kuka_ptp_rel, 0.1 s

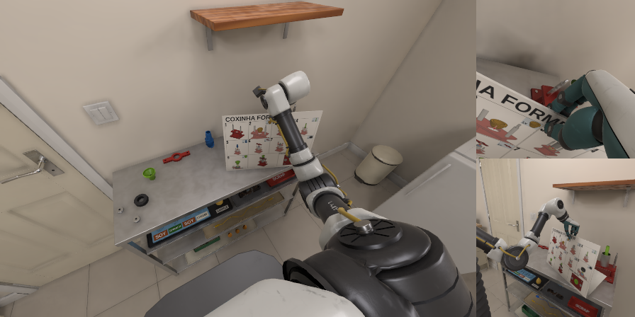R joints 31 32 103 13 -95 27, 531 -448 283, 8 -5 -100, 87 -48 9, 0, tips 14 40 124, 25 51 126, 5 54 125, -10 43 56, -22 42 51. Torso joints 447. Base. Head -27 48. Camera 62 -42 698, 59 -30 -75, -45 -89 0

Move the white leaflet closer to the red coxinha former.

PTP_REL {A1 2.46, A2 -0.68, A3 -3.99, A4 0.15, A5 -0.05, A6 -1.70}
SET_thumb({thumb_x 1.0, thumb_y -0.1, thumb_z 0.0})
